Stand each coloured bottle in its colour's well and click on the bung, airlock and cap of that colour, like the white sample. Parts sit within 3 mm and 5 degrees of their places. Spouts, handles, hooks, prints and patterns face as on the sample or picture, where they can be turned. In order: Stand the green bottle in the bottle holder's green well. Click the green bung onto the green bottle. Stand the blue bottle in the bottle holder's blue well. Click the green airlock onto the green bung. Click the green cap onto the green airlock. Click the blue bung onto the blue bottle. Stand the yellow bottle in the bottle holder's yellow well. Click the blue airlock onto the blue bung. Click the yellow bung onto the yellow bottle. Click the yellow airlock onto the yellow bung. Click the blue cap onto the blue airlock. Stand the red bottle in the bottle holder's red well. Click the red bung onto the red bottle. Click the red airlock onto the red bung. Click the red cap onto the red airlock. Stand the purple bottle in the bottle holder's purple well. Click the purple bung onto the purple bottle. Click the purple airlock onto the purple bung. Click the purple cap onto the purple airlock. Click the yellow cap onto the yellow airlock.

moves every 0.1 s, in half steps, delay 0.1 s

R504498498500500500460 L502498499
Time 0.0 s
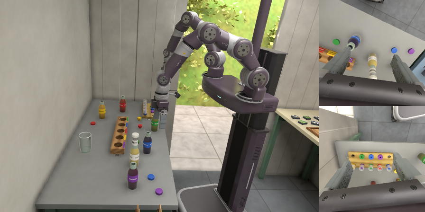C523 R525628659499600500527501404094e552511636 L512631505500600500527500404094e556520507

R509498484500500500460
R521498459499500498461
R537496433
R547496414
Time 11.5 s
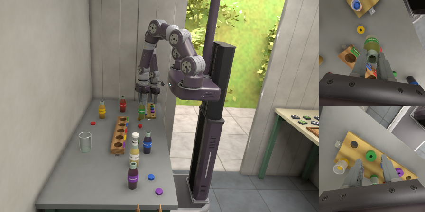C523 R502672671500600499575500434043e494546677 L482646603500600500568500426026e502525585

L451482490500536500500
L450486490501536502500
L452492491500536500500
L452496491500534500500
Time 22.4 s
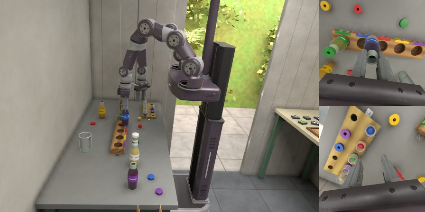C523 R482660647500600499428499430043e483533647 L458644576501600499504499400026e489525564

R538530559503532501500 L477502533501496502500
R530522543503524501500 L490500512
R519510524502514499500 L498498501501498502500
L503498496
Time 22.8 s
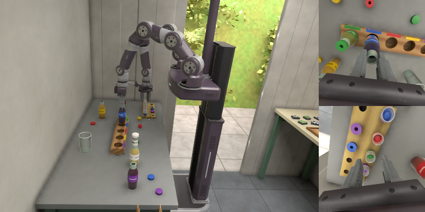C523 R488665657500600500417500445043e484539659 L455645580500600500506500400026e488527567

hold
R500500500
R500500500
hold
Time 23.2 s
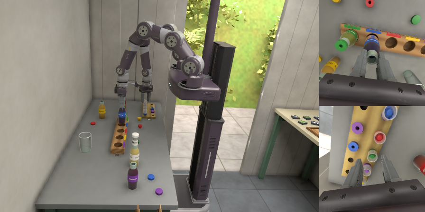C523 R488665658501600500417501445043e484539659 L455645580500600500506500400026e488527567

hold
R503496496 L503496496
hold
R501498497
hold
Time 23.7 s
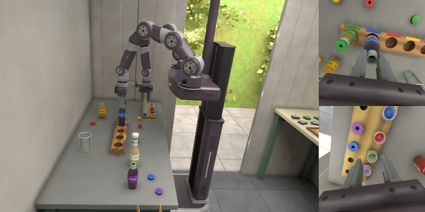C523 R488665657501600500417501445043e484539659 L455645580500600500506500400026e488527567

hold
L502510499
L504524498
L503530496
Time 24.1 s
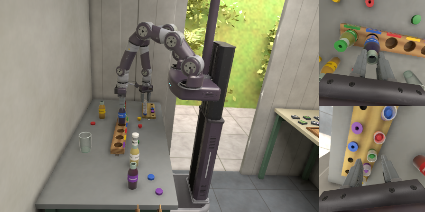C523 R488665657501600500417500445043e484539659 L455648580500600500506500400026e487530567

R502502499 L501528497
R502526499 L502530499
R502550499 L502528499
R502550499 L502522499
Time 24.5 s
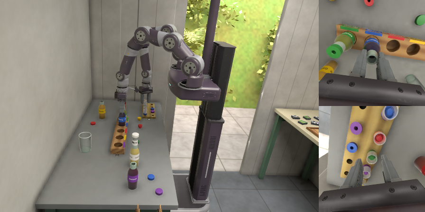C523 R488671657501600500417501445043e482545659 L455655580500600500506500400026e485535568

R502534499 L502514499
R504514498 L502506499
hold
hold
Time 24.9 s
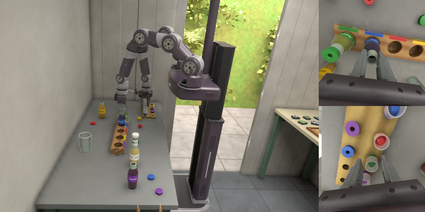C523 R488676658501600500417501445043e481550660 L455657580500600500506500400026e484537568

R502498499
R502498499501500502460 L504500498500500500524
R502498499501500502460
R502498499500500500474
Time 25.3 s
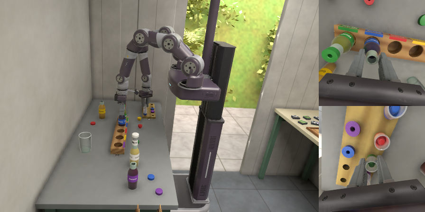C523 R488676658500600500417500445025e482550660 L455657580500600500506500400050e484537568

hold
R502494499 L501494497
R501472497 L503474496
R500448496 L508454489
R493426483500494500500 L522454473
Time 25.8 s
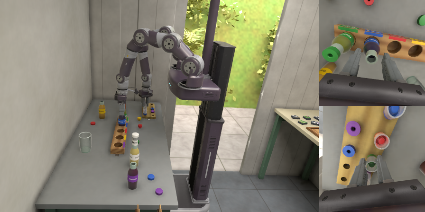C523 R488672658500600500417500445025e483544659 L455654580500600500506500400050e486533567

R486416469500484500500 L536466454
R474424451500474500500 L548486436
R464442436500468500500 L552504427
R459456431499464498500 L553534429
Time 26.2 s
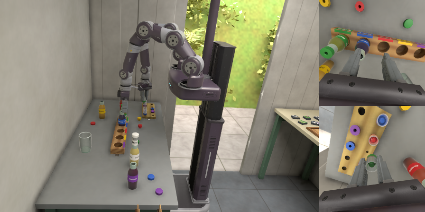C523 R484656650500600501425500434025e485529647 L463649569499600500506500400050e488526560

R458462429497464499500e495466435 L549560435e492516481
R459464431498464501500 L547572439e478558462
R459464431500464500500 L547574439
R459464431500464500500 L547574439e480568454
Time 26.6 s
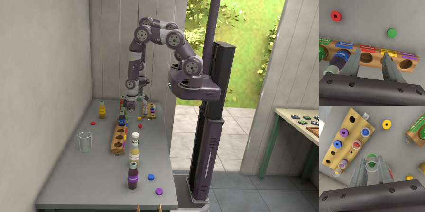C523 R475648635500600500445500417025e486522633 L474662555500600500506500400050e484537551

R460462428500464500500 L543570444e480568454
R459464427500464500500 L533554455500500500500
R457464428500464500500 L525536471
R460466428498462501500 L513518486
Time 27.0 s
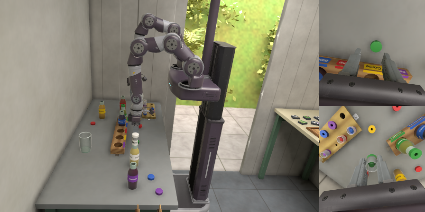C523 R466640619500600501469501405025e488518623 L482675544500600501507501400050e481549543

R461468430497464499500
R463474434497466499500
R465482437500466500500
R471490450500474500500 L502498499
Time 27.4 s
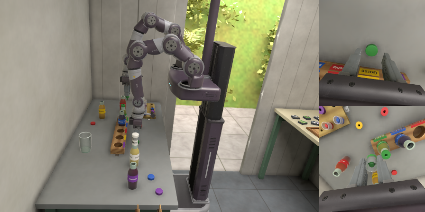C523 R457634605500600500495500400025e489517615 L483677543500600500506500400050e481550542

R480494466498482501500
R492496484
hold
hold
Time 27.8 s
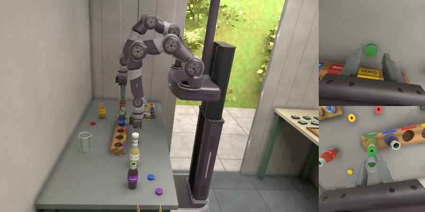C523 R453633598500600500506500400025e489518613 L482677542500600500506500400050e481549542

hold
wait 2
L501500502
L499500503
hold
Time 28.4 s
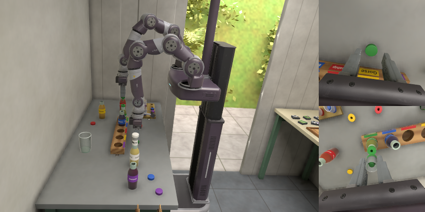C523 R453633598500600500506500400025e488518613 L482677543500600500506500400050e481550542

hold
hold
R504520503
R504540503
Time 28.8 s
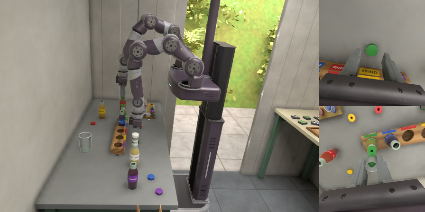C523 R454635598500600500506500400025e488520612 L482677543500600500506500400050e481550542

R503542501
R503534501
R503530501
R503528501
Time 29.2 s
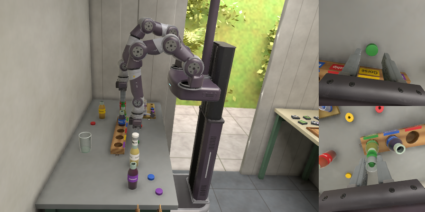C523 R454643599500600500506500400025e484526611 L482677543500600500506500400050e481550542

R503528501
R504534503 L501502502
R504538503 L498522501
R504534503 L497542499
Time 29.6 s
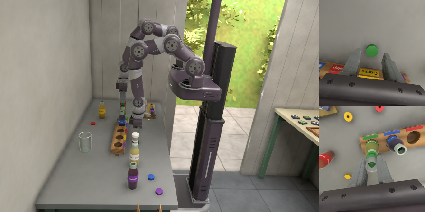C523 R453644598499600500506500400025e484527611 L483679543500600500506500400050e480552543

R504518503 L496540500
R504500503 L496526500
R504498503 L498510501
R505496502
